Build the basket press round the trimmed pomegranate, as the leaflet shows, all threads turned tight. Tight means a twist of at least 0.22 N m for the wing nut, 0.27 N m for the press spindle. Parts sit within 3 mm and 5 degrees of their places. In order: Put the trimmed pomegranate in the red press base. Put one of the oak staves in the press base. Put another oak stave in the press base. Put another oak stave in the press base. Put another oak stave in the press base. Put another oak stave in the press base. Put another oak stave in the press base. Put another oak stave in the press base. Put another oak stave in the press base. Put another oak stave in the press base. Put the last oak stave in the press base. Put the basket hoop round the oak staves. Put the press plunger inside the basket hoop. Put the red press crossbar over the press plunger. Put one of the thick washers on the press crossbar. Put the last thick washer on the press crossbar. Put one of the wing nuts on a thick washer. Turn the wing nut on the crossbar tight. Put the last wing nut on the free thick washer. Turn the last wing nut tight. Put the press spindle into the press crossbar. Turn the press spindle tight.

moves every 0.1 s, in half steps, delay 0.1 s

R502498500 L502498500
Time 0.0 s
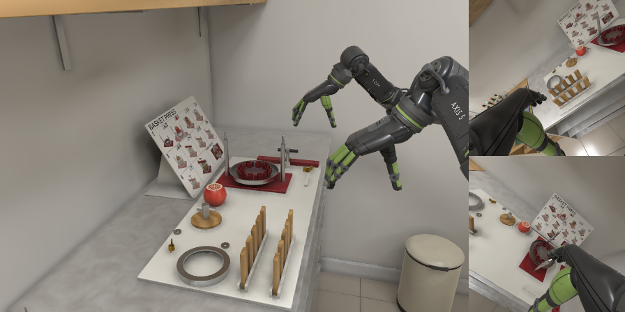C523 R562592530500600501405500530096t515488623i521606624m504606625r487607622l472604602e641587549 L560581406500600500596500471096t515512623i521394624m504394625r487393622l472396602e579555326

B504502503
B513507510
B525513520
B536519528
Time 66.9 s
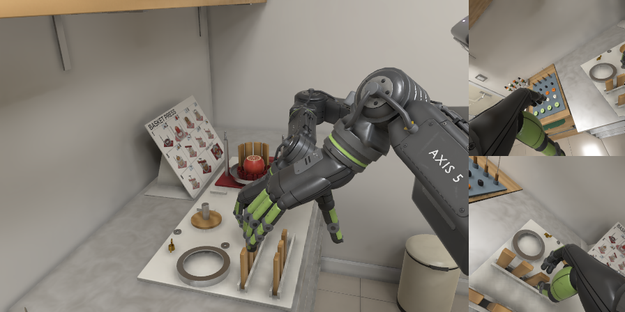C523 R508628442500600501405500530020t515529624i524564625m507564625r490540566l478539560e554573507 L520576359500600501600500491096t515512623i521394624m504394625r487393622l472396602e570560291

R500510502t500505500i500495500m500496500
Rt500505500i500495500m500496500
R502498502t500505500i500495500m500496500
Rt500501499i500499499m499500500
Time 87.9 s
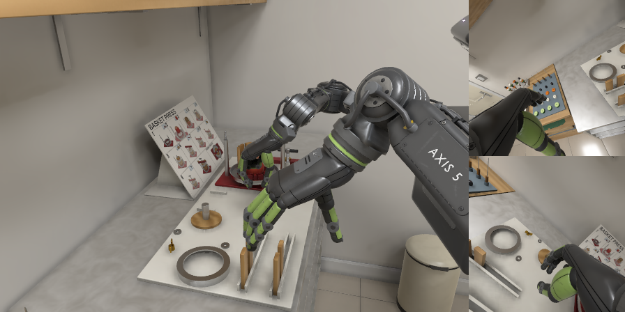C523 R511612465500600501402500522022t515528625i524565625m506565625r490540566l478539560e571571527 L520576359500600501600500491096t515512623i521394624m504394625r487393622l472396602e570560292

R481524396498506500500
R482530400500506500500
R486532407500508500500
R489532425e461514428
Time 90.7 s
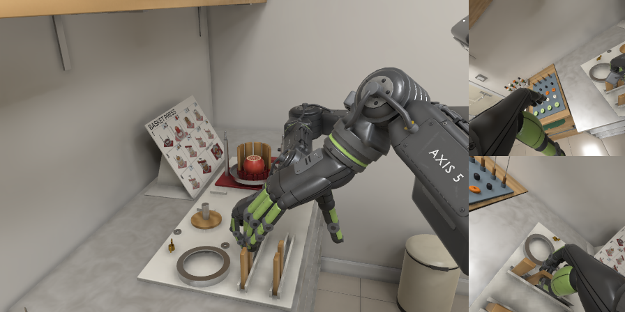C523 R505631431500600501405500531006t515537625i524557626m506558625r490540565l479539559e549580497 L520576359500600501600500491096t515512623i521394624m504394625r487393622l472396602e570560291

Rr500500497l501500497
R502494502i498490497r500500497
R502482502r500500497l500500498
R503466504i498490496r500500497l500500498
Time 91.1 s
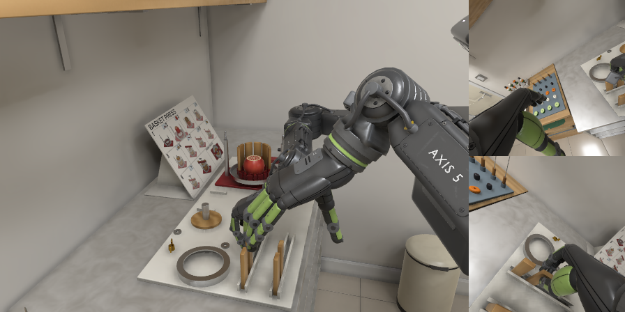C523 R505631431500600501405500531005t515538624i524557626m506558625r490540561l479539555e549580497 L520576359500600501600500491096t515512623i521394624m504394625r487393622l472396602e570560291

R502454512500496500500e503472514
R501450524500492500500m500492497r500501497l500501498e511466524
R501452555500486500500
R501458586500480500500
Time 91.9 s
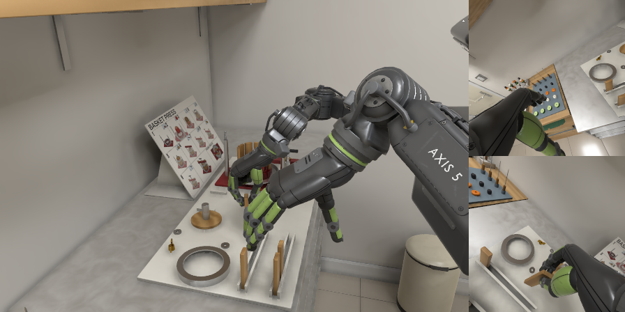C523 R504615457500600501400500510005t514537624i524557626m506558625r490541557l478541552e563573520 L520576359500600501600500491096t515512623i521394624m504394625r487393622l472396602e570560292

R501480608500476500500
R500482610500476500500
R500486610500476500500
R500486610502476500500
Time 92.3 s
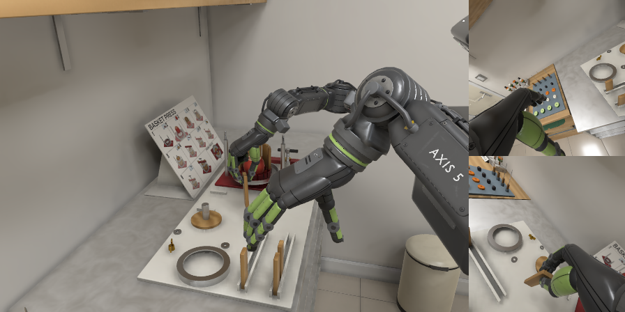C523 R504611480500600500400500492005t514537624i524557626m506558625r490543556l478542551e581573534 L520576359500600501600500491096t515512623i521394624m504394625r487393622l472396602e570560291

R499488608502476500500
R499488608500474500500
R499490608500474500500
R500492610502476502500e528498509
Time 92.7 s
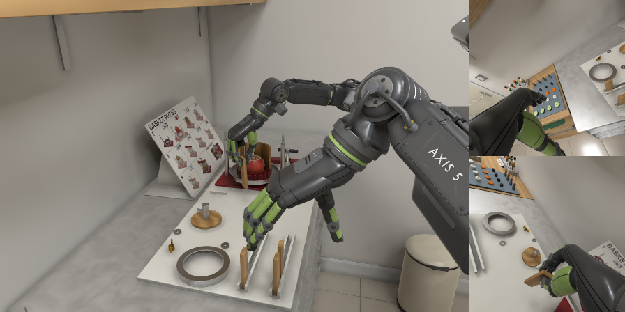C523 R504609504501600500404501473005t514537624i524557626m506558625r490543556l478542551e594574541 L520576359500600501600500491096t515512623i521394624m504394625r487393622l472396602e570560291

R500494610502476502500e515496505
R499494608502476502500
R500498602502476500500
R501502596502478500500
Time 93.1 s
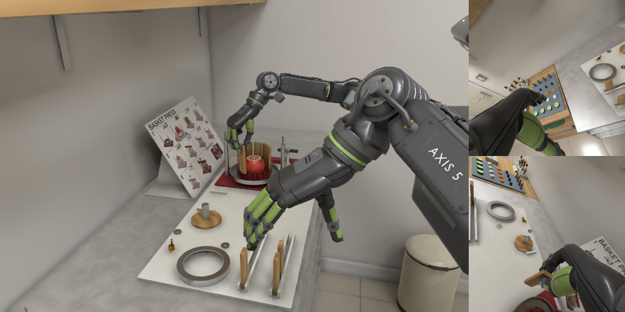C523 R504608528500600501410501457005t514537624i524557626m506558625r490543556l478542551e598575542 L520576359500600501600500491096t515512623i521394624m504394625r487393622l472396602e570560291

R500508582502480500500
R501512565502484502500
R501518545502488502500
R502522528502492500500
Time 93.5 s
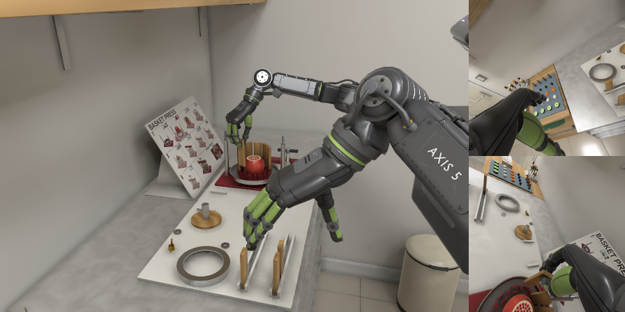C523 R504611545500600501416501445005t514537624i524557626m506558625r490543556l478542551e593576540 L520576359500600501600500491096t515512623i521394624m504394625r487393622l472396602e570560291

R502524512502496500500
R502520502
R502512498
Rt504517494i498490496m500492496
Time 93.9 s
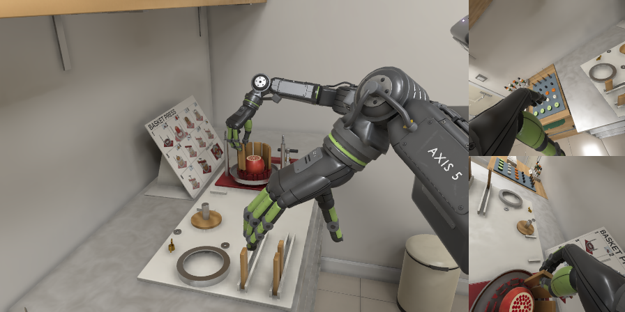C523 R504616548501600502418502443005t514537624i524557626m506558625r490543556l478542551e592577540 L520576359500600501600500491096t515512623i521394624m504394625r487393622l472396602e570560291

hold
hold
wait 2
R503496495500498500500
R503496493
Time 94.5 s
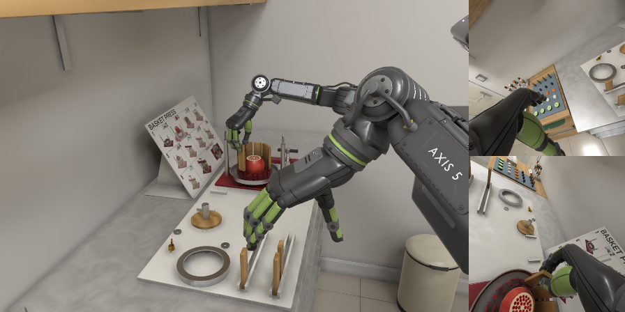C523 R504617548500600502418502443005t515537624i524556626m507558625r490543556l478542551e592578540 L520576359500600501600500491096t515512623i521394624m504394625r487393622l472396602e570560291

R501496496
hold
hold
R502496502496504503500
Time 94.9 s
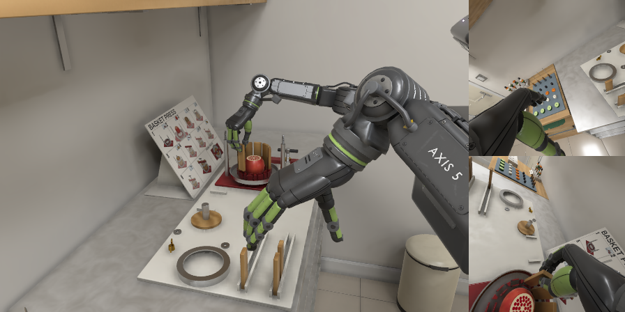C523 R504616547501600502418502442005t515537624i524556626m507558625r490543556l478542551e591578540 L520576359500600501600500491096t515512623i521394624m504394625r487393622l472396602e570560291

R503498505495508503500
R505500503
R502504500
R502510500
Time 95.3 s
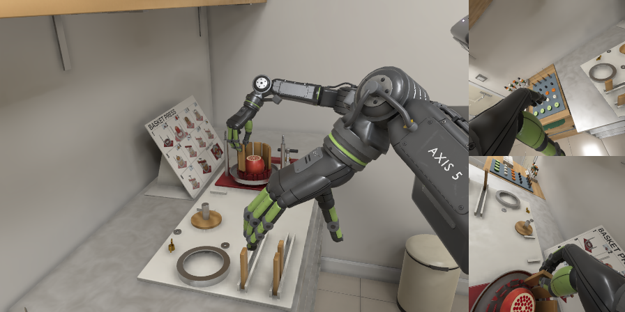C523 R504617548499600499417499445005t515537624i524556626m507558625r490543556l478542551e593578540 L520576359500600501600500491096t515512623i521394624m504394625r487393622l472396602e570560291

R502516500
R502518498
R502518498
R504518499
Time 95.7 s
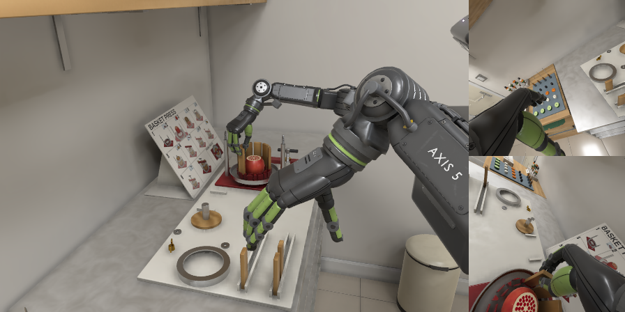C523 R504621548499600500417499445005t515537624i524556626m507558625r490543556l478542551e593579540 L520576359500600501600500491096t515512623i521394624m504394625r487393622l472396602e570560291

R504516499e504498501
R502508498
hold
hold
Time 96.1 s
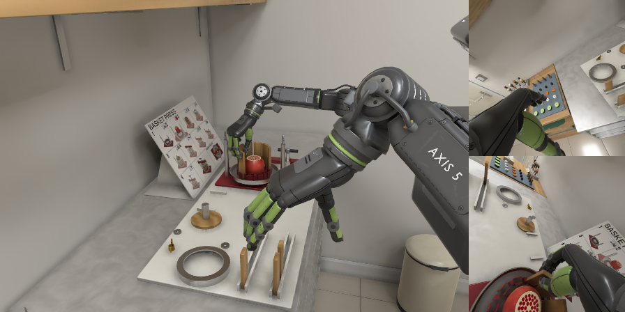C523 R504624548499600500417499445005t515537624i524556626m507558625r490543556l478542551e593579540 L520576359500600501600500491096t515512623i521394624m504394625r487393622l472396602e570560291

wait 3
R502500498
hold
hold
Rt502513496i498493498m499494498
Rt501504499i499498499m500498499
Rt500499500i500501500m500501500
Rt500497500i500503500m500503500
Rt500496500i500505500m500505500
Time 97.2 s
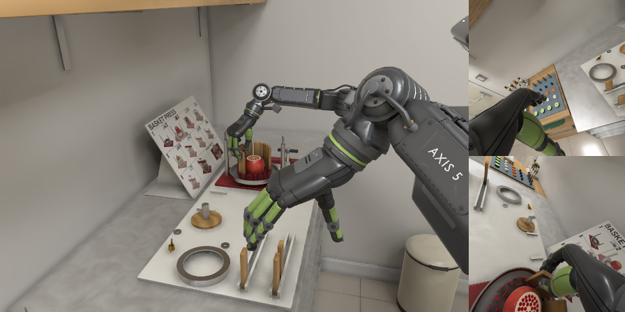C523 R504624548499600500417499445008t515535625i524558626m507559625r490543556l478542551e593579540 L520576359500600501600500491096t515512623i521394624m504394625r487393622l472396602e570560292

hold
Rt500497500m500501500r500498502l500499502
R504496499r500499504l500499503
R504494499r500497504l501498505
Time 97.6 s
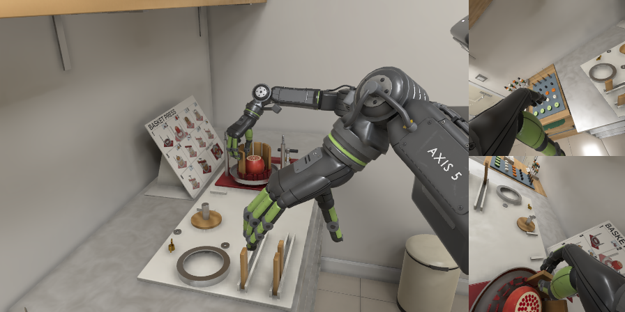C523 R504624548499600500417499445016t515531625i524562626m507562625r490542557l478542552e593580540 L520576359500600501600500491096t515512623i521394624m504394625r487393622l472396602e570560292

R502482498r500499505l501499503
R502466498t500497500i500503500m500503501r500500504l501498503
R502454491500502500500r500500504l501498503
R504450481500506500500m500503500r500500502
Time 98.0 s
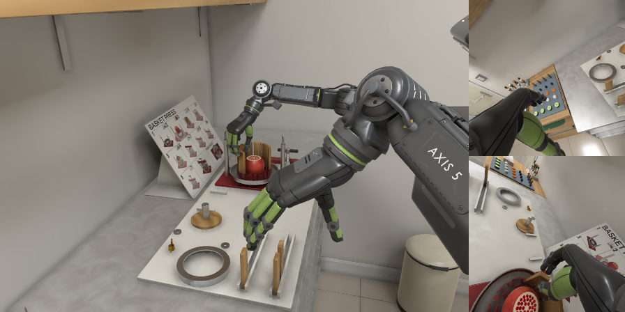C523 R504620548499600500416499445019t515530625i524564626m507564625r490541563l479539557e593579540 L520576359500600501600500491096t515512623i521394624m504394625r487393622l472396602e570560292

R510456449500512500500r500500502l500500502
R516466415500518500500r500500502
R520480394500520500500
R520488386500522500500
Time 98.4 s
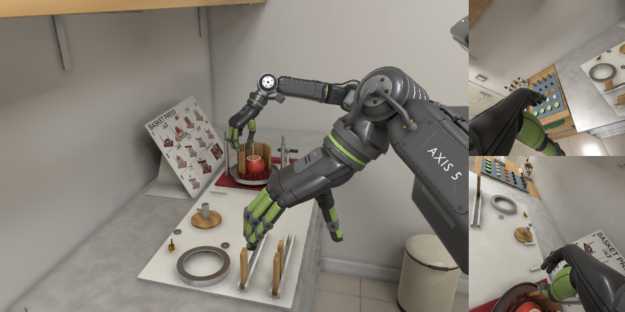C523 R506612535499600500411499454022t515528625i524565626m507565625r490540566l479539559e599576542 L520576359500600501600500491096t515512623i521394624m504394625r487393622l472396602e570560292

R520492384500524500500
R520496384498524500500
R520500386498522498500e491494496
R522502385500522498500e476490493
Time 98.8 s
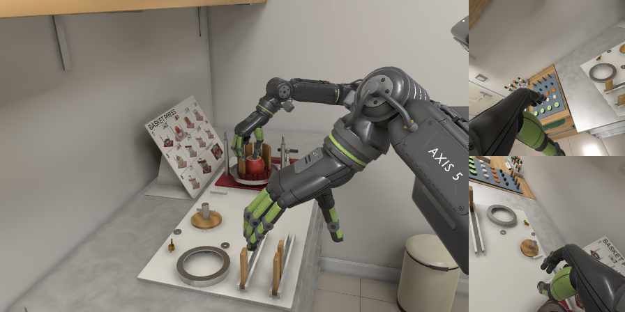C523 R510611511499600501405499470022t515528625i524565626m507566625r490540566l479539559e603576544 L520576359500600501600500491096t515512623i521394624m504394625r487393622l472396602e570560292

R522502385500524498500e461494489
R520502386498524500500e450498484
R518504386498522500500e438494478
R520506388500522498500e422492465
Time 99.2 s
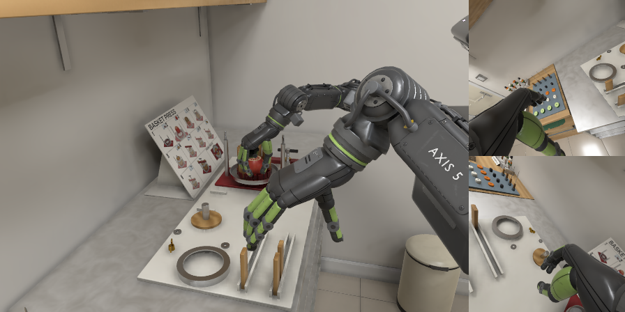C523 R513612486499600501401499487022t515528625i524565626m507566625r490540566l479539559e595575541 L520576359500600501600500491096t515512623i521394624m504394625r487393622l472396602e570560292

R520508388500524498500e411494454
R520510388500524498500e405494442
R520512388500524498500e400494426
R521512390500524500500e402498416
